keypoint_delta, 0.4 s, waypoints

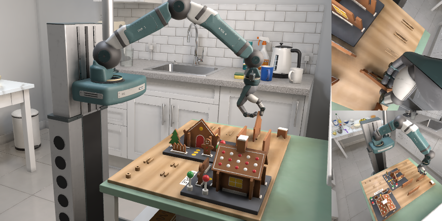R 370 395 1298, 49 80 -35, -65 60 47, 2, tips 8 19 116, 19 35 106, 5 37 104. Base. Camera 489, 1 28 96, 100 -2 0

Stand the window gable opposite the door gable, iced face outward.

R473464505458502463471497465t499503499i500499499m500499500 B500500500
